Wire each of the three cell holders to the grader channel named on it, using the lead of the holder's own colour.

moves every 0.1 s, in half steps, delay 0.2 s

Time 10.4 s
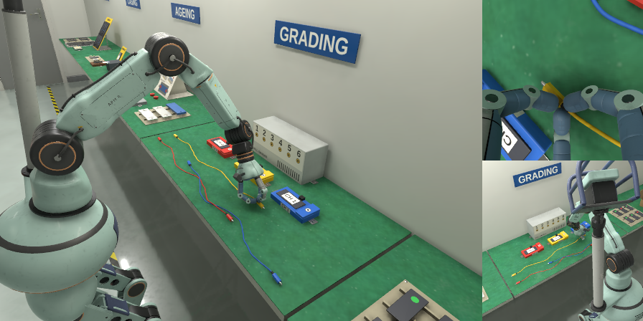C531 R520662467529587459449550570007t500486631i509504631m490504631e452541468

R508432534538502527500
R509442540545502532500
R511454553551500535500
R513464563556500538500
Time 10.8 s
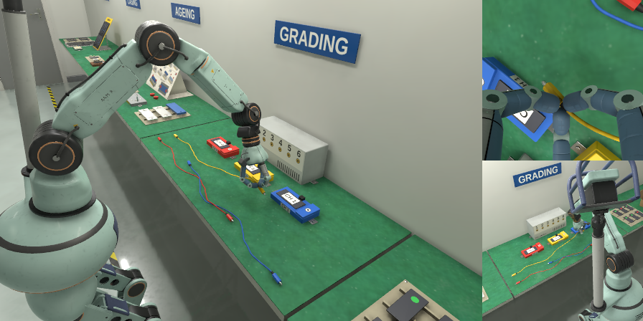C531 R520649472518595475445531578006t500488630i509504631m490504631e448534463

R514482568558500541500
R516492572560500541500m506499496
R515496574558500541500i494499496
R515496576558500541500t500502500i494498497m506498497
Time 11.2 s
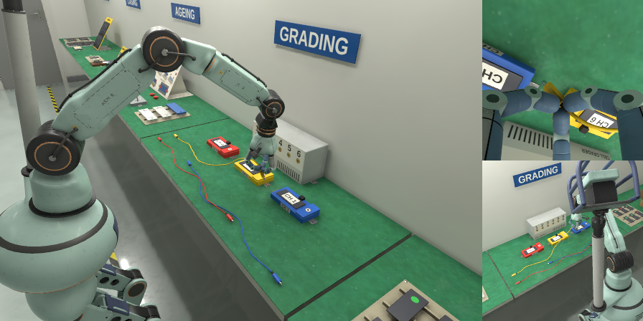C531 R522641486490599513443484580006t500488630i509504631m490504632e455539457

R513502573553500536500
R509514563541502530500
R504528537527502519500t500502500i493497496m507497496
R502536513
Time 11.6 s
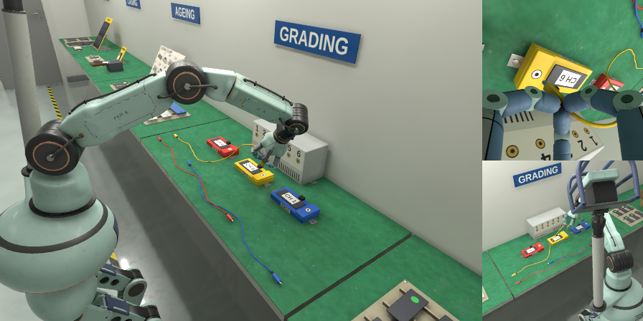C531 R524639503464580549453439564005t500488630i509504632m491504632e468559455

R500526502t500503499
R498512500502500500500
R500502500502500500500
Ri492497495
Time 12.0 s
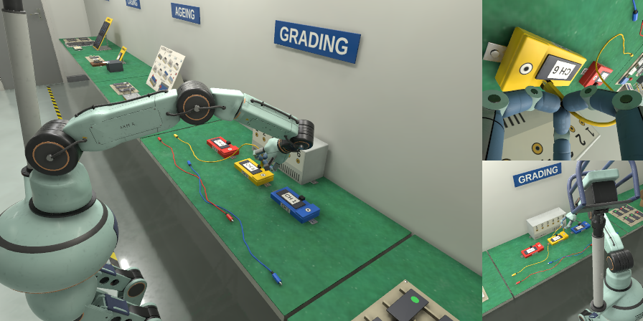C531 R525645508458570558459429557005t500489631i509504633m491504633e472571454

Rt500501500m508498495
R500502498
R504512499500500498500
R507520497503500496500m508498495
